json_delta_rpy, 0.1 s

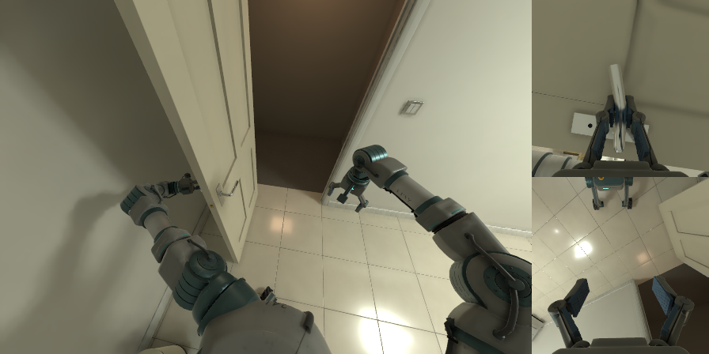R 520 82 1179, 0 0 -100, 0 100 0, 96. L 309 668 1012, 78 -63 -3, 12 10 99, 15. Base. Head 40 49. Camera 59 72 1737, 50 42 -76, 65 -76 0

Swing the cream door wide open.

{"right": {"position": {"x": 0.1, "y": -0.5, "z": 0.0}}, "left": {"position": {"x": 0.1, "y": -0.4, "z": 0.3}, "grip": 0.01}}
